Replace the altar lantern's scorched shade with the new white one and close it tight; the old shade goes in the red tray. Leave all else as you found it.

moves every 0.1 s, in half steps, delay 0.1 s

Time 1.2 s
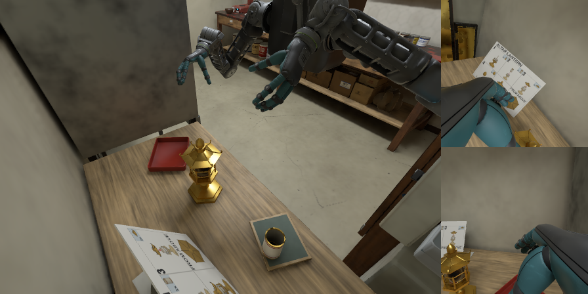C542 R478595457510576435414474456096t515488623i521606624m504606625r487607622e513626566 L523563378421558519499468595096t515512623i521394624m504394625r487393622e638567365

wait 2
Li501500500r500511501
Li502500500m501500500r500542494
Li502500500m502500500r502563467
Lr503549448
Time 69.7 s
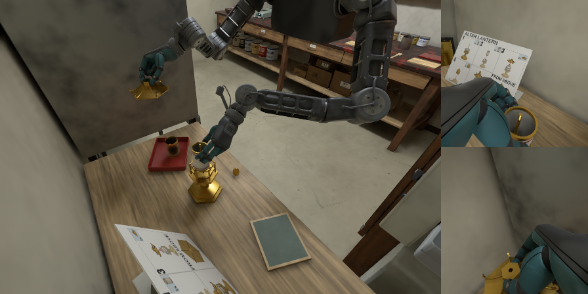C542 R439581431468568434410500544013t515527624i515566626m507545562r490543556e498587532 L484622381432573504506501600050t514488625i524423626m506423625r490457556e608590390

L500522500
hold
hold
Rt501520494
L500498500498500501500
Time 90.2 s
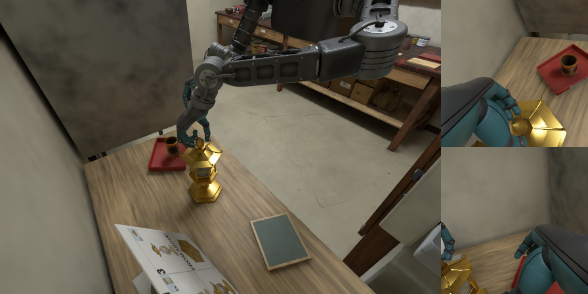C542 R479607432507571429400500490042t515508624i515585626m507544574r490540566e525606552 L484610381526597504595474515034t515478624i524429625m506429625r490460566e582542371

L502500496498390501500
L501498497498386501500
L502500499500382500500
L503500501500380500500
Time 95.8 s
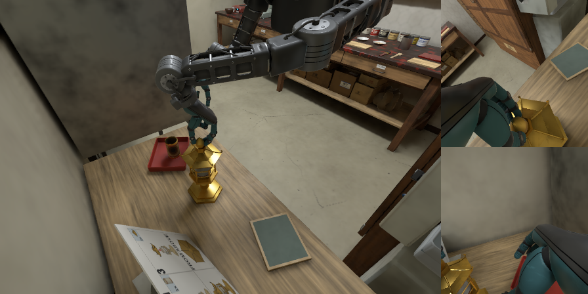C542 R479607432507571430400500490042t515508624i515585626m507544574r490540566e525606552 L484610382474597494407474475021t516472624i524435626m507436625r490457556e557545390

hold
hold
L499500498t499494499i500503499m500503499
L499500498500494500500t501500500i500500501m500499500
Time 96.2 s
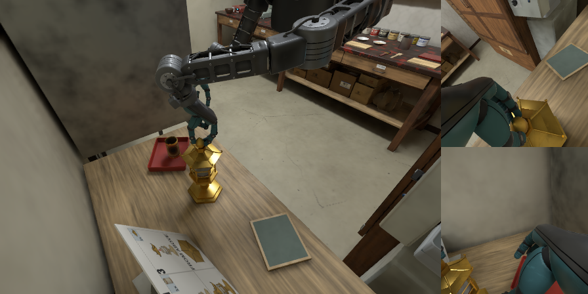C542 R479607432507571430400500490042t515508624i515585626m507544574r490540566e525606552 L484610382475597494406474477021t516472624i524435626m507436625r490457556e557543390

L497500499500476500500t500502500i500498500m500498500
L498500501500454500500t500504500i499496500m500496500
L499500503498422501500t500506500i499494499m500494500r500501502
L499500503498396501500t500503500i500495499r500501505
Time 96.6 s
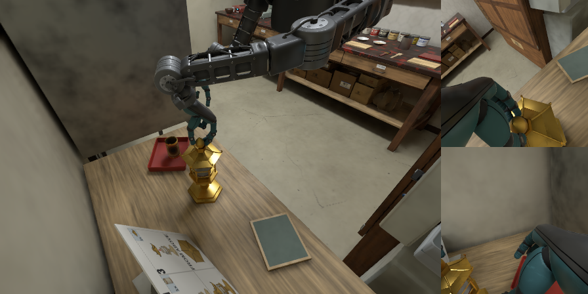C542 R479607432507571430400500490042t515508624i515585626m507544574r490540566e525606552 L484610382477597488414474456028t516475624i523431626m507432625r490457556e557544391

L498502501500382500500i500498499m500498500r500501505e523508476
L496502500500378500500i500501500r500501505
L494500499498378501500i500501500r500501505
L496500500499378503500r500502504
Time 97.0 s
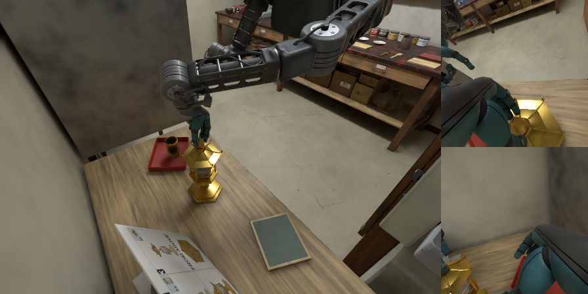C542 R479607432507571429400500490042t515508624i515585626m507544574r490540566e525606552 L483610381494596474476474407033t516477624i523428625m507429625r490458562e561546387

L497500499499378503500t499500500e564510451
L496498498499380503500
L495500496499384503500
L496500498501388502500e548494468
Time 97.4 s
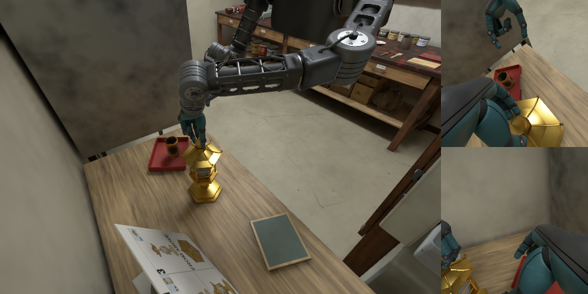C542 R479607432507571429401500490042t515508624i515585626m507544574r490540566e525605552 L484610381515596478555473421033t515477624i523429625m507429625r490460566e573549378

L498500497501390502500
L498498497499392503500
L501500497499394503500
L501500497501394502500
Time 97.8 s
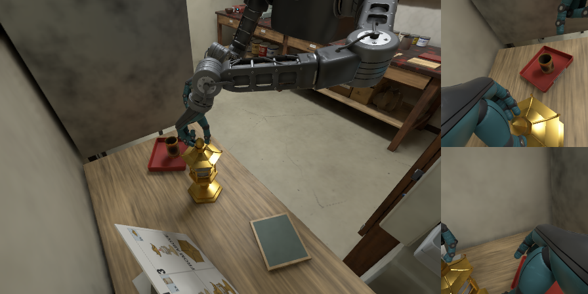C542 R479607432507571429401500490042t515508624i515585626m507544574r490540566e525606552 L484610381526596495595474483033t515477624i523429625m507429625r490460566e582547372

L500500496501392502500
L500498496500388500500
L501500497498386501500
L502500499498382501500
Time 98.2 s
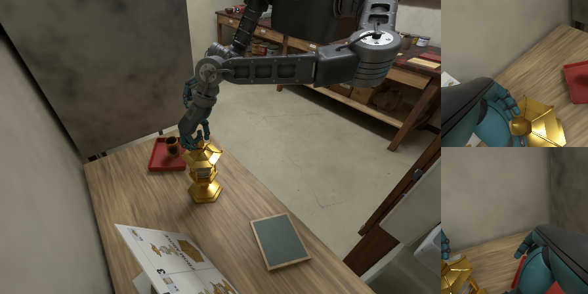C542 R479607432507571429400500490042t515508624i515585626m507544574r490540566e525606552 L484610381522596515579474555033t515477624i523429625m507429625r490460566e583547372

L503500501500378500500
L503500501500378500500e457508529
L504500500500378500500
L506500501500378500500
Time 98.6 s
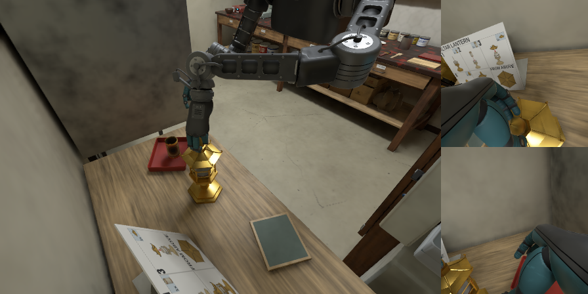C542 R479607432507571430400500490042t515508624i515585626m507544574r490540566e525606552 L484610381502597526510474596033t515477624i523429625m507429625r490460566e576550376

L505502504500378500500e451514542
L506502506499378498500
L505500504499378498500
L503502505502378499500e459510544
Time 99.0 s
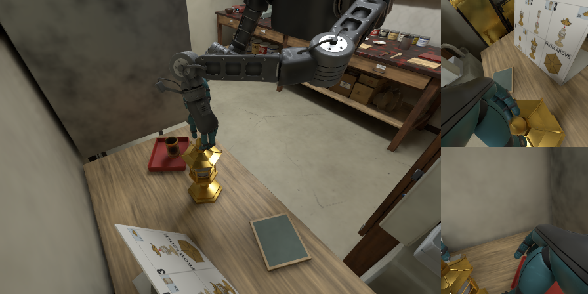C542 R479607432507571430400500490042t515508624i515585626m507544574r490540566e525605552 L484610381481596518432474569033t515477624i523429625m507429625r490460566e566552384

L503502505500390500500
L502500503499432498500
hold
hold
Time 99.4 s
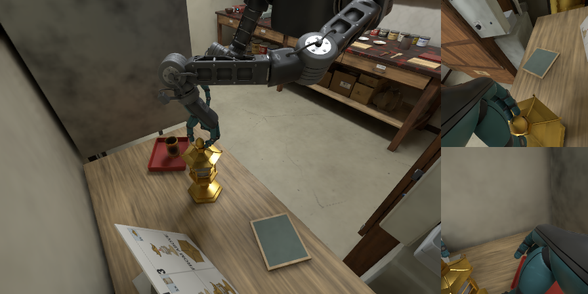C542 R479607432507571430400500490042t515508624i515585626m507544574r490540566e525605552 L484610381474597504405474516033t515477624i523429625m507429625r490460566e560554392

L499500498500500500500
hold
L500498500
hold
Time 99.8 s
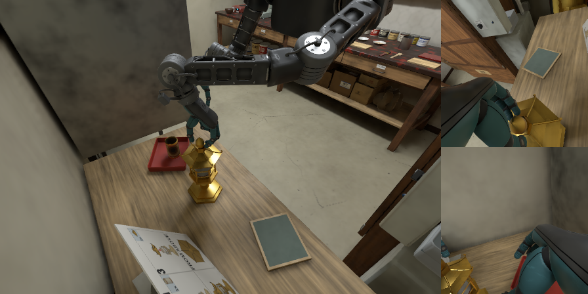C542 R479607432507571429400500490042t515508624i515585626m507544574r490540566e525605552 L484610381474597504405474515033t515477624i523429625m507429625r490460566e559554392

hold
Lt500495500i500505500m500505500
L500500500500502500500
Li500505500m500505500
L500500500500502500500t500496500i501500500m500505500
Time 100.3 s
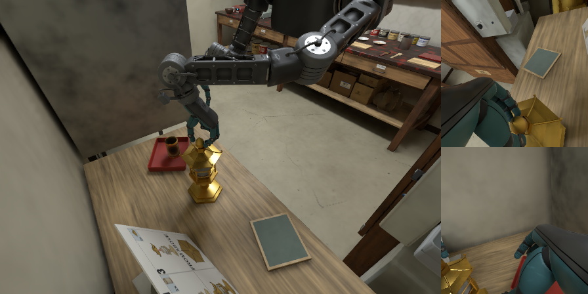C542 R479607432507571430400500490042t515508624i515585626m507544574r490540566e525605552 L484610381474597505405474516026t515474624i523432625m507433625r490460566e560554392

L500500500500502500500t500496500i500499500m500505500
L499500498500506500500t500498499i500502499m500501499
L501502497500516500500t501494498i499505499m500503498r500500499
L501500497500532500500t501489497i499507499m499506497r500500497
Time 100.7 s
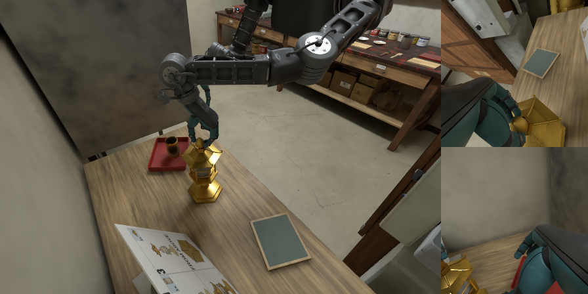C542 R479607432507571430400500490042t515508624i515585626m507544574r490540566e525605552 L484610381475597505405474518023t515472625i524432625m507435626r490460566e560554392

L500500496500564500500t501488497
L497498495500596500500t500490498m500505498r500500497e530488465
L496498493501610502500t500492498i500504499r500500497
L494498494501614502500t500493498
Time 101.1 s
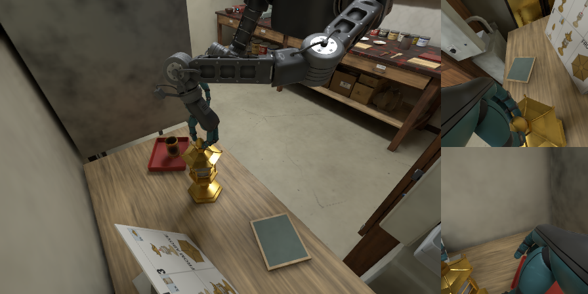C542 R479607433507571430400500490042t515508624i515585626m507544574r490540566e525606552 L484610381479597515421474556021t515471624i523434625m506435625r490460562e563553388

L492498495500614500500t501491498r500499497
L491498496500614500500t502489497i499505499m500506498e542482462
L490498499501614502500r500499497e545482462
L490498499501614502500t502488497e543484466
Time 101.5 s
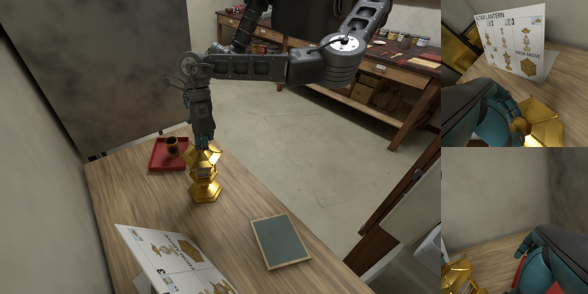C542 R479607432507571430401500490042t515508624i515585626m507544574r490540566e525606552 L484610381497597526487474596021t514471624i524435625m506435625r490459559e572551379

L489498502500614500500r500499498e540488473
L490498504502614499500e534490479
L492498505503614501500r500499499e529492482
L494498506503612501500
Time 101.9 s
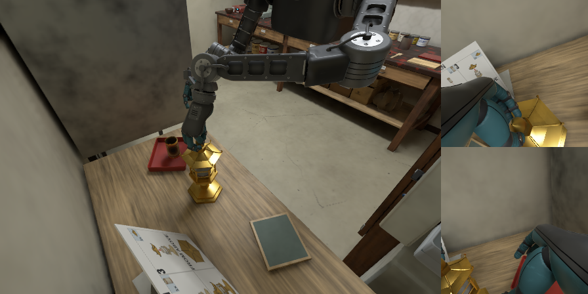C542 R479607432507571429401500490042t515508624i515585626m507544574r490540566e525606552 L484610381518597519561474574021t514472624i523435625m506436625r490458556e580548373

L494500506503608501500
L495500508502606499500
L498500508502604499500
L500500507502604499500
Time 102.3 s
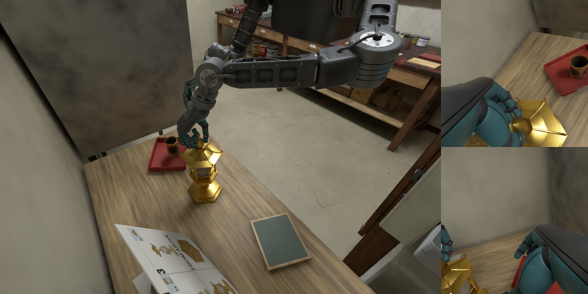C542 R479607432507571429400500490042t515508624i515585626m507544574r490540566e525606552 L484610381526596502596474509021t514472624i523435625m506436625r490457556e583548372

L501500509502606499500
L503500508502608499500
L504502507502610499500e457496525
L506502506502612499500
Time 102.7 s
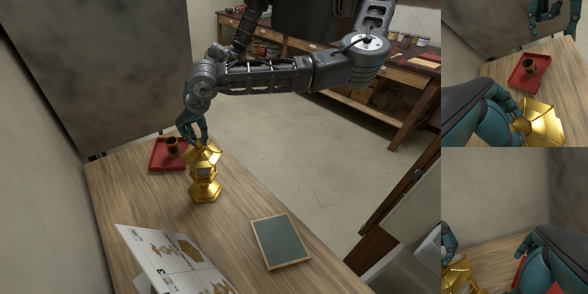C542 R479607432507571429400500490042t515508624i515585626m507544574r490540566e525606552 L483610381521597484576474441021t514472624i523435625m506436625r490457556e578550375

L508500505499614498500
L508500505499614498500
L508500502501616497500
L508500502501616497500
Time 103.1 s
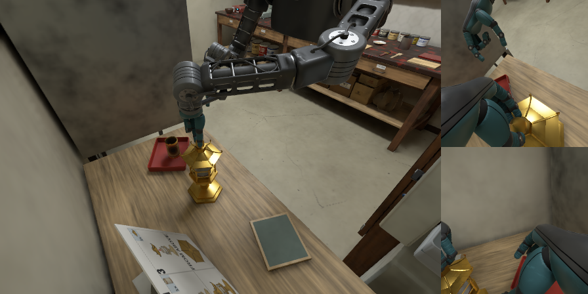C542 R479607432507571429400500490042t515508624i515585626m507544574r490540566e525606552 L483610381502597474511474404021t514472624i523435625m506436625r490457556e568549382

L507500500499614498500
L508500497499614498500e464480529
L507500496498614497500
L504500495496614498500
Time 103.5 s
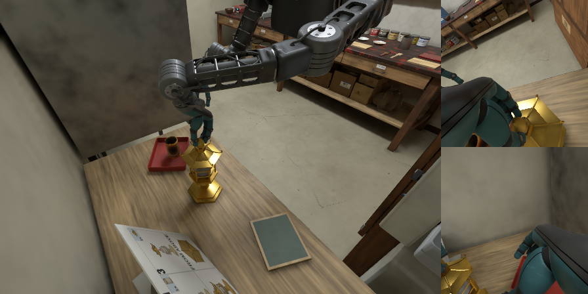C542 R479607432507571430400500490042t515508624i515585626m507544574r490540566e525606552 L484610382482597481437474427021t515472624i523435625m506436625r490457556e559546389

L504500495497590499500
L502498496499548498500
hold
Lt499492498i500504499m500503499r500499500
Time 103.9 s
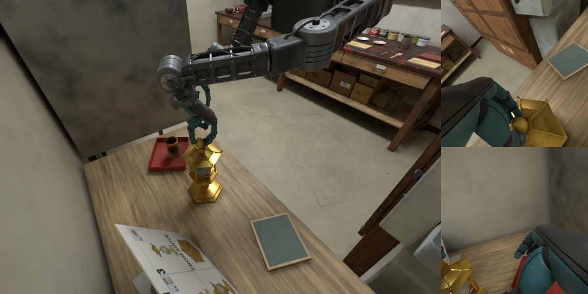C542 R479607432507571429400500490042t515508624i515585626m507544574r490540566e525606552 L484610382474597495406474476021t516472624i524435625m506436625r490457556e558544390

hold
L502500499
Lt500494498i499503499m500502499
L499500498t500498500i500501500m500501500
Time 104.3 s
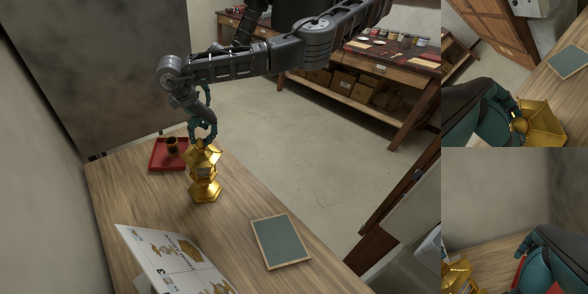C542 R479607432507571430400500490042t515508624i515585626m507544574r490540566e525606552 L484610382475597494406474477021t515472624i524435625m506436625r490457556e557544391

L499500498500494500500t500501500i500499500m500499500
L497500499498476501500t500503500i500497500m500496500
L498500501498454501500t500505500i500495500m500495500
L499500503500422500500i500495500m500493500r500502504e503504498
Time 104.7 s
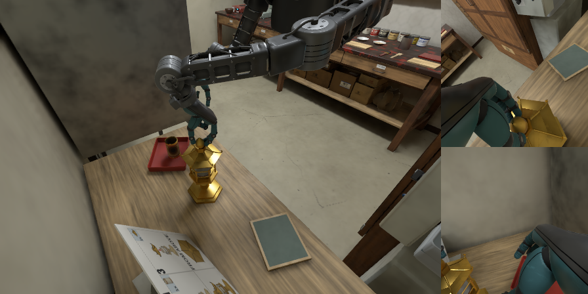C542 R479607432507571430400500490042t515508624i515585626m507544574r490540566e525606552 L484610381475597492408474471025t515474624i524433626m506434626r490457556e557545391

L499502503500396500500t500502500i500497500m500496500r500503506
L498502501498382501500r500503507
L497502502498378501500i500501500m500501500r500501506e539514464
L496500500501378502500
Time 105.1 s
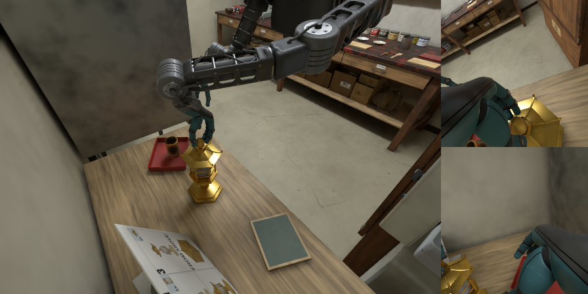C542 R479607432507571429400500490042t515508624i515585626m507544574r490540566e525606552 L484610381486596478447474420034t515477624i524428626m506428626r490460562e559547389

L494500499501378502500r500500502
L496500498499378503500r500500501e559508451
L496500498498380501500
L496498498499384503500
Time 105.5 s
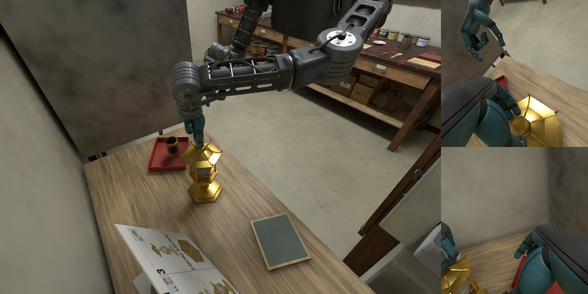C542 R479607432507571429401500490042t515508624i515585626m507544574r490540566e525606552 L484610381508596475528473408033t515477624i524429626m506429626r490460565e570549380

L496500498499388503500
L498500497499390503500e542492474
L498500497501392502500
L498498497501394502500
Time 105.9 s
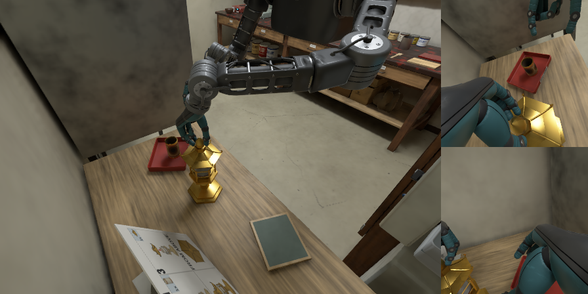C542 R479607432507571429401500490042t515508624i515585626m507544574r490540566e525606552 L484610381524596488586473457033t515477624i524429626m506429626r490460566e580549374

L499500498501394502500
L501498497499392503500
L501498497498388501500
L501500497500386500500
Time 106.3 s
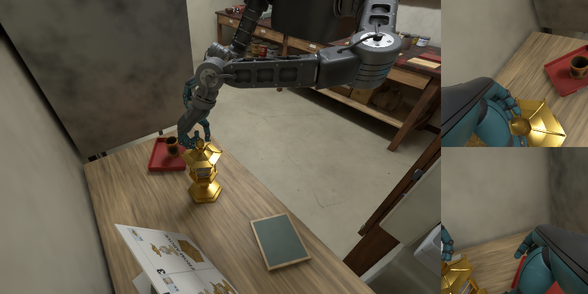C542 R479607432507571430400500490042t515508624i515585626m507544574r490540566e525605552 L484610381525597508592474529033t515477624i524429626m506429626r490460566e583548372

L502500499501382502500
L503500498498378501500
L504500500498378501500e454508529
L503500501500378500500
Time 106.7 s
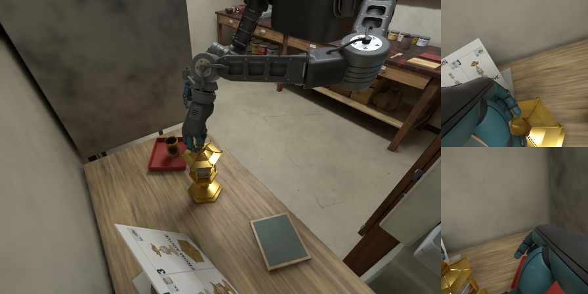C542 R479607432507571430400500490042t515508624i515585626m507544574r490540566e525605552 L484610381510597524540474588033t515477624i524429626m506429626r490460566e578550375

L504500502500378500500
L505502504501378497500e450514545
L506502506501378497500
L505500504500378500500
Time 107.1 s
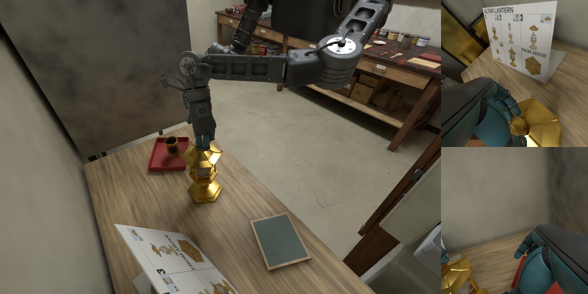C542 R479607432507571430400500490042t515508624i515585626m507544574r490540566e525606552 L484610381488596524458474587033t515477624i524429626m506429626r490460566e569553383

L505502504499378498500e461508543
L503502505499390498500
L502500503499432498500
hold
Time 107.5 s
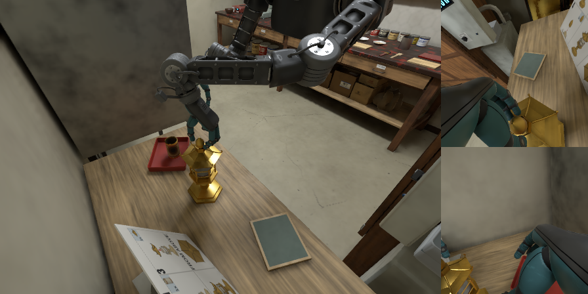C542 R479607432507571430400500490042t515508624i515585626m507544574r490540566e525606552 L484610381475597507407474526033t515477624i524429626m506429626r490460566e560555391

hold
hold
Lt500495500i500506500m500506500
L499500498500502500500
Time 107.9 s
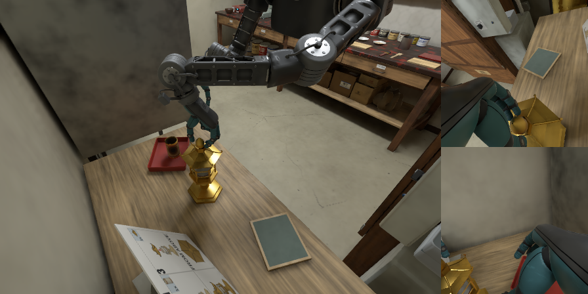C542 R479607432507571429400500490042t515508624i515585626m507544574r490540566e525606552 L484610381475597504405474516032t515477624i524430626m506430626r490460566e560555392

L499500498500504500500t500495500i499506500m500506500
L500500500500506500500t500496500i499501500m500506500
L500500500500516500500t500498499i499503499m500502499
L501500497500532500500t501493498i499506498m500503498r500500498
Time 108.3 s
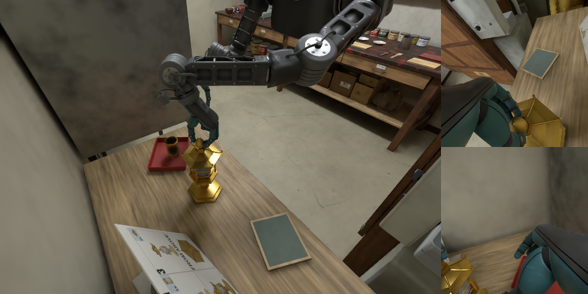C542 R479607432507571429400500490042t515508624i515585626m507544574r490540566e525606552 L484610381475597505405474519023t515473625i524434626m506436626r490460566e560555392

L498500497501566502500t501491498m500503498r500500497
L497498495501596502500t500492498r500500497e530490465
L494498494500610500500t500492498m500504498r500500497
L492498495500614500500r500500497
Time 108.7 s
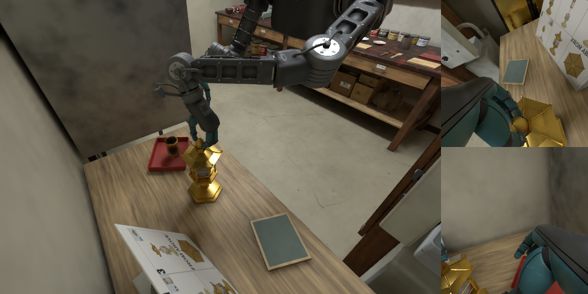C542 R479607432507571429401500490042t515508624i515585626m507544574r490540566e525606552 L484610381481597518428474564022t515472624i524434625m506436625r490460563e564555388

L492498495501614502500i500506499m500505498r500500497e542484457
L492498498501614502500t501491498i500507498m500506498r500499497e545482458
L490498499500614500500t501492498m500505498r500499497
L491498501500614500500t502490498m500506498
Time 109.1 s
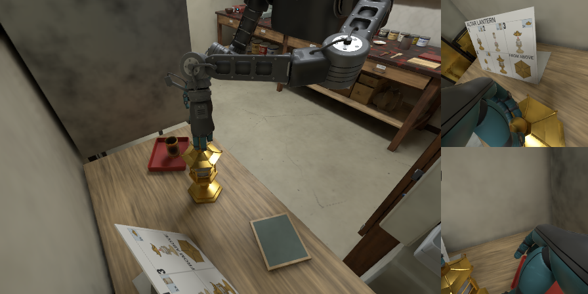C542 R479607432507571429401500490042t515508624i515585626m507544574r490540566e525606552 L484611381500597526497474597021t514472624i524436625m506436625r490459559e572551379

L492498503501614502500t502491498i499504499m500505498r500499498
L492498503503614501500t503490497i499505499e536488475
L493498504502614499500t503488497m500506498r500499499e526488481
L494498506500612500500i499506499r500499499e520492487
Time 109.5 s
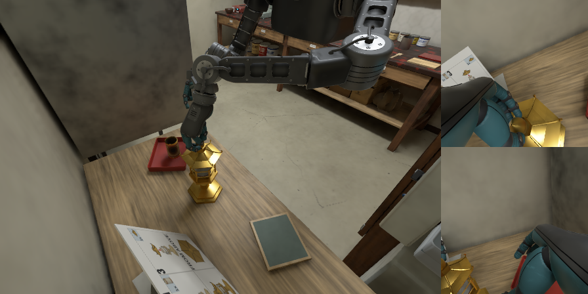C542 R479607432507571429401500490042t515508624i515585626m507544574r490540566e525606552 L484611381519596518569474568021t514472624i524436625m506436625r490458556e580550374

L495498508500608500500e513500494
L497500507502606499500e500500500
L498500508502604499500
L500500507502604499500
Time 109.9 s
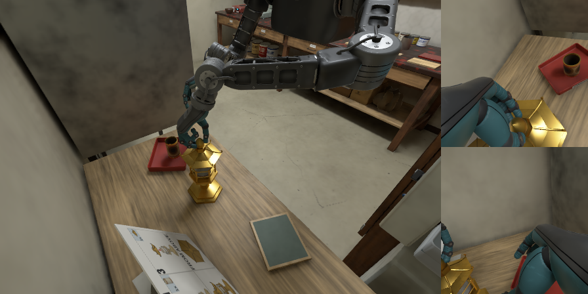C542 R479607432507571429400500490042t515508624i515585626m507544574r490540566e525606552 L483611381526596500596474500021t515472624i524436626m506436625r490457555e583549372

L503500508502606499500
L504500507502608499500
L504500507501610497500
L506500506501612497500
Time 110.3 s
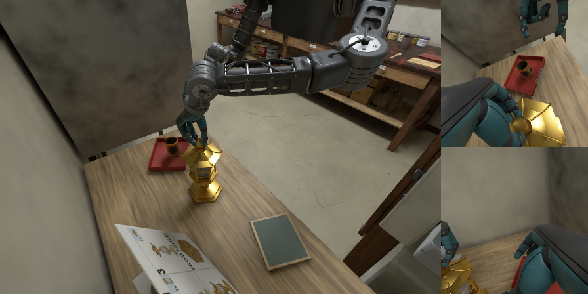C542 R479607432507571429400500490042t515508624i515585626m507544574r490540566e525606552 L483610381518597482570475434021t515472624i524436626m506436625r490457555e578550375

L508500505501614497500e447490536
L509500504499616498500e445484537
L508500502499616498500e445484541
L507500500501614497500
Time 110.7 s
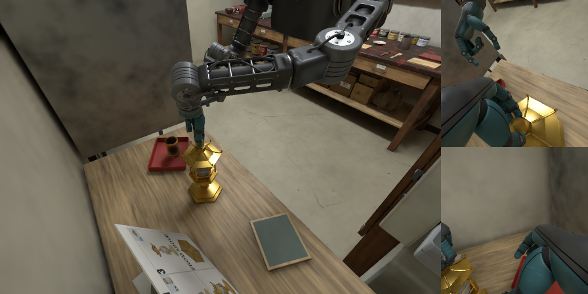C542 R479607432507571429400500490042t515508624i515585626m507544574r490540566e525606552 L483610382499597474500474403021t515473624i524436626m506437625r490457555e568549382

L509500499499614498500
L508500497499614498500
L507500496498614497500t500486496m500504498
L504498495496614498500e485480510
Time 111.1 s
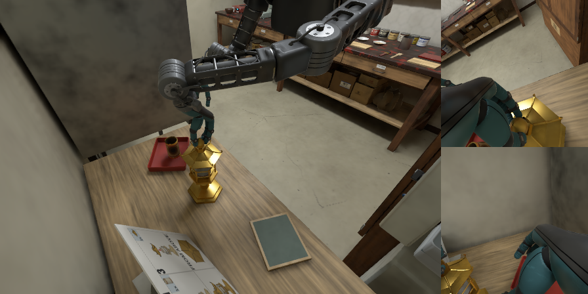C542 R479607432507571429400500490042t515508624i515585626m507544574r490540566e525605552 L484611382480597483430474434021t516473624i524436626m506437625r490457555e559547389

L503498493497590499500
R500500500 L502498496499548498500t498487497
hold
hold
